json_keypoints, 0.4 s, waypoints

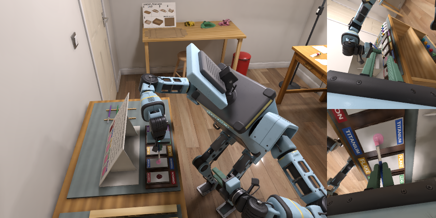R 495 -94 93, -9 -16 -98, 87 -49 0, 8. L 416 231 192, -13 -97 -21, -12 22 -97, 28. Base. Camera 888 565 972, -42 -65 -63, -83 55 -1
{"right": {"points": [506.2, -74.1, 210.7, 483.1, -86.9, 92.8, 507.4, -100.5, 92.9]}, "left": {"points": [432.1, 347.2, 216.8, 413.3, 236.2, 168.7, 419.1, 225.5, 215.2]}, "base": [0.0, 0.0, 0.000]}

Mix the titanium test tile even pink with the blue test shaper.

{"right": {"points": [521.0, -73.0, 209.8, 499.0, -86.9, 91.9, 520.9, -99.3, 92.0]}, "left": {"points": [431.5, 347.1, 217.3, 413.5, 236.2, 168.7, 418.9, 225.3, 215.3]}, "base": [-0.3, 0.2, 0.000]}
